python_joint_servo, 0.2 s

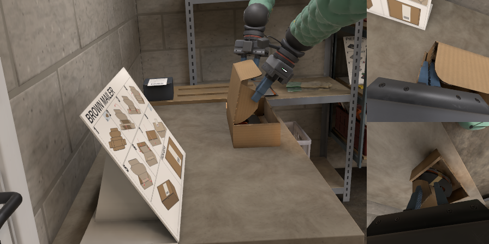R joints 94 56 -111 126 -106 55 13, 645 -175 150, 19 28 -94, -86 50 -2, 31. L joints 91 40 -113 130 37 -78 105, 660 88 150, 61 1 -79, 4 -100 1, 2. Torso joints 756. Base. Camera 837 1195 463, 3 -95 -32, -100 -1 -6
right.servo_j([1.635, 0.979, -1.941, 2.195, -1.847, 0.955, 0.234])
right.gripper.move(0.031)
left.servo_j([1.588, 0.692, -1.975, 2.271, 0.641, -1.370, 1.832])
left.gripper.move(0.002)
torso.move(0.756)
base.move(0.000, 0.000, 0.000)

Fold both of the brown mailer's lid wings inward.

right.servo_j([1.646, 0.972, -1.957, 2.160, -1.688, 0.963, -0.159])
right.gripper.move(0.030)
left.servo_j([1.560, 0.684, -2.010, 2.298, 0.484, -1.419, 1.900])
left.gripper.move(0.000)
